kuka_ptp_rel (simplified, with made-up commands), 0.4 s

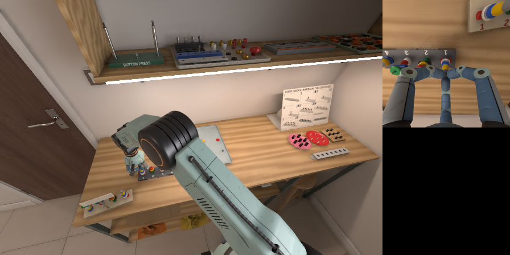R joints -41 55 73 -3 48 -20, 465 407 84, 0 1 -100, 46 89 1, 6, tips 0 -12 132, 9 5 132, -10 5 132. Torso joints 320. Base. Camera 49 197 774, 70 -11 -71, -16 -99 0

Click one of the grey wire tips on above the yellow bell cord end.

PTP_REL {A1 0.03, A2 -0.06, A3 0.06, A4 -0.01, A5 0.00, A6 -0.02}
GRIP(16.9)
SET_thumb({thumb_x 0.0, thumb_y -7.1, thumb_z 1.9})
SET_index({index_x 7.2, index_y 4.1, index_z 1.7})
SET_middle({middle_x -7.0, middle_y 4.0, middle_z 2.2})
